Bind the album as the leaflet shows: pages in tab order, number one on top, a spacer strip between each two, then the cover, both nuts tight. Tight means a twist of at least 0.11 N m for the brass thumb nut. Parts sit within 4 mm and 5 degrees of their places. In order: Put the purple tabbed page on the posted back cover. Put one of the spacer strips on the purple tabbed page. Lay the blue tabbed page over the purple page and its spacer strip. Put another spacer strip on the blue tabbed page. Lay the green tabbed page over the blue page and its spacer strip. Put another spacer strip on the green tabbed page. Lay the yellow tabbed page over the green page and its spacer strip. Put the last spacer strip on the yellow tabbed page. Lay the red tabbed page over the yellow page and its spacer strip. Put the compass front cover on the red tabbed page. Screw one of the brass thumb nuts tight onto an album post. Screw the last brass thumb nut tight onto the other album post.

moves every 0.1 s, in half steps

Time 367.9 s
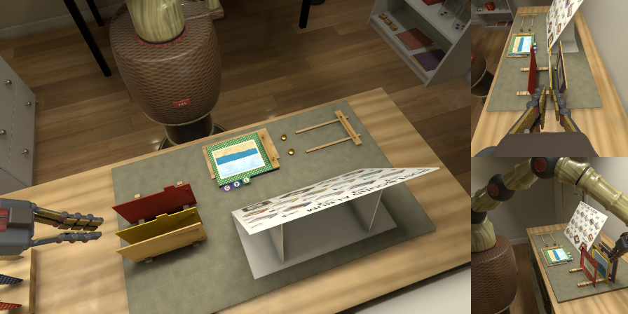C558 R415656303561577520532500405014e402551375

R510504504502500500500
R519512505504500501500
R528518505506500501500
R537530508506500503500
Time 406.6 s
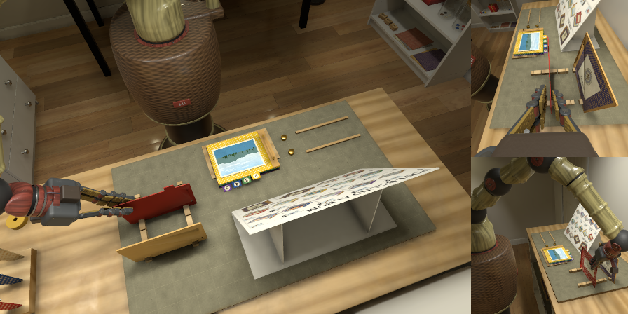C558 R424672322560576524531505405013e405546378

R504498503
hold
R502498502500500500486
hold
hold
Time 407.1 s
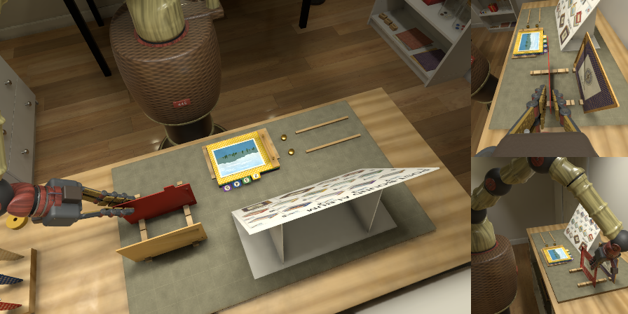C558 R424672322560576524531505405013e405547378

hold
hold
hold
hold
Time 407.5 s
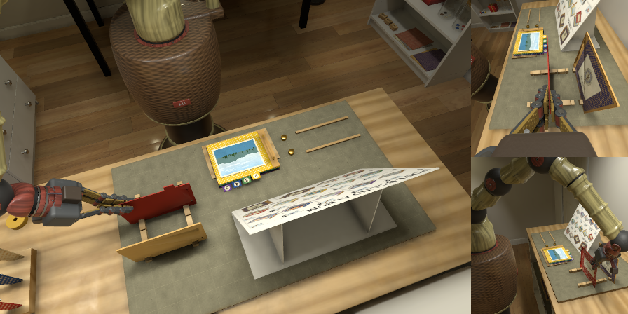C558 R424672322560576524531505405001e405547378

hold
hold
hold
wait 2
R502490502
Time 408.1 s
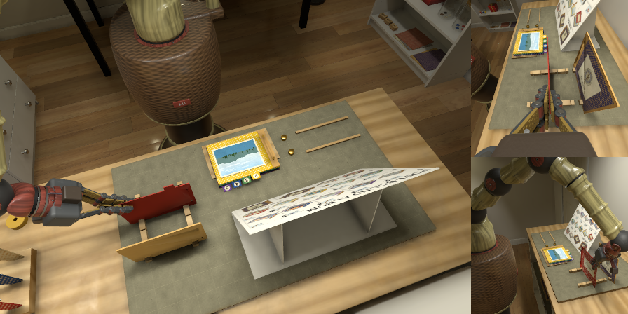C558 R424672322560576524531505405001e405547378

R502482502
R501462504
R501442508500500502500
R498424522497500508500
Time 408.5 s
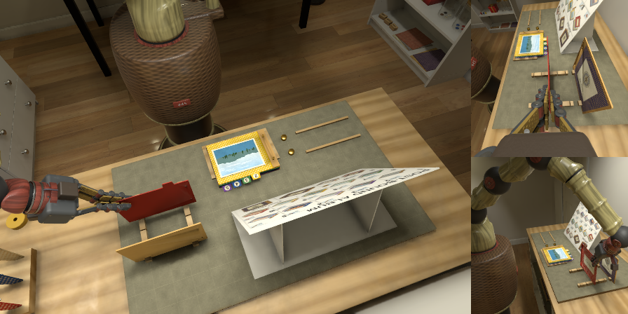C558 R424666323560576524531505405001e406542380

R495420540496498513500
R493428568492498523500
R489438589491498531500
R489446602488498535500
